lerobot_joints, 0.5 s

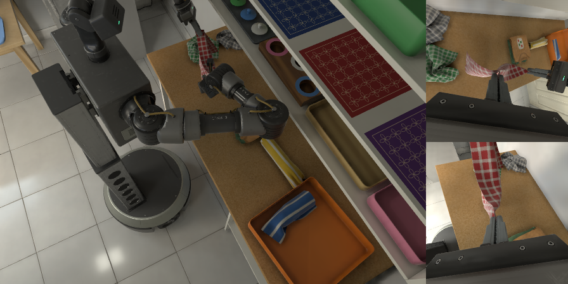R joints 90 36 -96 140 -59 -36 111, 439 -89 1059, 42 49 -76, 90 -35 26, 2. L joints 107 39 -96 123 -55 2 147, 497 105 1151, 22 -51 -83, -55 -77 32, 2. Torso joints 821. Base. Camera -63 -752 2175, 27 35 -90, 82 -57 2
{"right_j1.pos": 90.1, "right_j2.pos": 35.7, "right_j3.pos": -95.6, "right_j4.pos": 140.5, "right_j5.pos": -59.1, "right_j6.pos": -35.6, "right_j7.pos": 111.2, "right_grip.pos": 2, "left_j1.pos": 106.5, "left_j2.pos": 39.2, "left_j3.pos": -95.6, "left_j4.pos": 122.7, "left_j5.pos": -55.2, "left_j6.pos": 2.1, "left_j7.pos": 147.2, "left_grip.pos": 2, "t1.pos": 821.2, "forward.pos": 0.0, "left.pos": 0.0, "turn_left.pos": 0.0}

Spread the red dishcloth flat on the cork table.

{"right_j1.pos": 98.3, "right_j2.pos": 31.2, "right_j3.pos": -97.5, "right_j4.pos": 139.3, "right_j5.pos": -67.3, "right_j6.pos": -33.9, "right_j7.pos": 116.1, "right_grip.pos": 0, "left_j1.pos": 101.7, "left_j2.pos": 43.8, "left_j3.pos": -96.6, "left_j4.pos": 119.3, "left_j5.pos": -47.8, "left_j6.pos": 2.4, "left_j7.pos": 139.5, "left_grip.pos": 0, "t1.pos": 821.6, "forward.pos": 0.0, "left.pos": 0.0, "turn_left.pos": 0.0}
